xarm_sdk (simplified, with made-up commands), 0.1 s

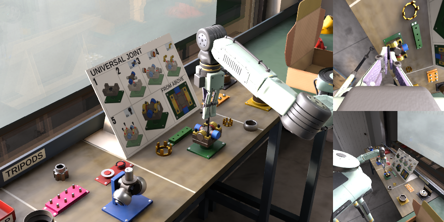R 621 101 166, 0 0 -100, 64 -77 0, 4. Base. Camera 498 1368 876, 17 -86 -49, -98 -20 0
arm.set_servo_cartesian([620.7, 100.6, 166.2, -179.8, -0.1, 39.5])
arm.set_gripper_position(27)
base.move(0.0, 0.0, 0.0)

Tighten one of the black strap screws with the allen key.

arm.set_servo_cartesian([621.1, 98.6, 166.2, -179.8, -0.1, 11.0])
arm.set_gripper_position(0)
